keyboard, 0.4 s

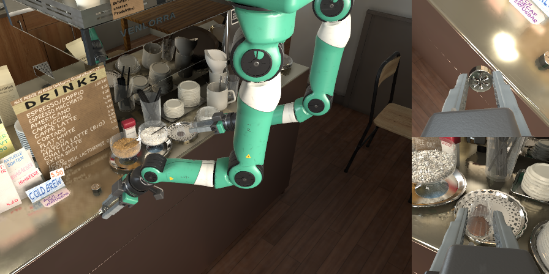R -51 825 1140, -86 38 33, 36 0 93, 31. L -299 823 728, -66 75 9, -14 -25 96, 30. Base. Camera 1838, 0 61 79, 100 1 0

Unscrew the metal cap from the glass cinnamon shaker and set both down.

R> a29 f12 w52 e5 x31 L> a67 f23 w48 k10 e16 l10 x30
